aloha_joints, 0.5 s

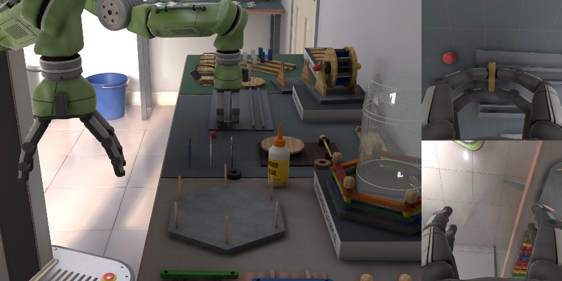R joints 30 -13 86 34 129 136 72, 462 -417 129, 0 0 -100, 89 45 0, 126, tips 18 -74 147, 18 74 147, -18 74 147, -18 -74 147. L joints -8 -5 59 42 40 -119 -22, 530 137 16, 0 0 -100, -34 94 0, 13, tips 19 15 130, 18 -14 130, -18 -14 130, -18 15 130. Torso joints 719. Base. Camera 951 -1079 503, -33 86 -39, 93 35 -1
[-0.133, -0.081, 1.037, 0.728, 0.703, -2.077, -0.390, 0.10, 0.019, 0.015, 0.130, 0.018, -0.014, 0.130, -0.018, -0.014, 0.130, -0.018, 0.015, 0.130, 0.523, -0.221, 1.500, 0.586, 2.253, 2.368, 1.260, 1.00, 0.018, -0.074, 0.147, 0.018, 0.074, 0.147, -0.018, 0.074, 0.147, -0.018, -0.074, 0.147, 0.719, 0.000, 0.000, 0.000]

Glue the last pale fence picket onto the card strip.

[-0.131, -0.085, 1.025, 0.734, 0.692, -2.054, -0.400, 0.02, 0.019, 0.010, 0.130, 0.018, -0.009, 0.130, -0.018, -0.009, 0.130, -0.018, 0.010, 0.130, 0.523, -0.219, 1.499, 0.585, 2.254, 2.368, 1.260, 1.00, 0.018, -0.074, 0.147, 0.018, 0.074, 0.147, -0.018, 0.074, 0.147, -0.018, -0.074, 0.147, 0.719, 0.000, 0.000, 0.000]
